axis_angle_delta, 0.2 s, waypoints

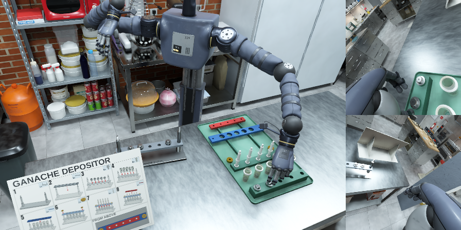R 379 -270 402, 0 0 -100, 100 0 0, 96, tips 15 -12 123, 21 106 124, 4 106 125, -13 107 122, -28 104 102. L 569 589 95, 0 0 -100, -100 0 0, 41, tips 15 -19 124, 23 -75 125, 6 -75 125, -10 -40 66, -21 -39 59. Base. Camera 1364 475 914, -74 -31 -60, -40 92 2

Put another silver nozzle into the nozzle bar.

right position: 0.0 0.0 0.0; thumb: 0.0 0.0 0.0; ring: 0.0 0.0 0.0
left position: 0.0 0.0 -1.9; gripper: 4.1; thumb: 0.0 0.0 0.0; middle: 0.0 0.0 0.0; ring: 0.0 0.0 0.0; little: 0.0 0.0 0.0
base: 0.0 0.0 0.0
